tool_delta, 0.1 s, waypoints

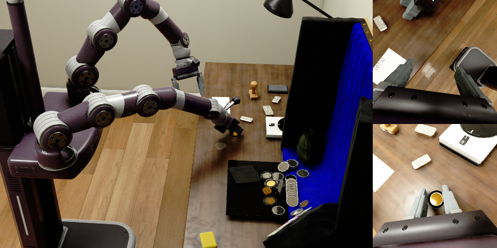R 182 1261 1723, 48 75 46, 70 0 -72, 35. L 4 1172 1835, 19 90 -39, -91 1 -41, 94. Camera 1285, -1 58 81, 100 1 0

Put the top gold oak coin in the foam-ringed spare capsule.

R499500500500500501500 L500500500500500500500
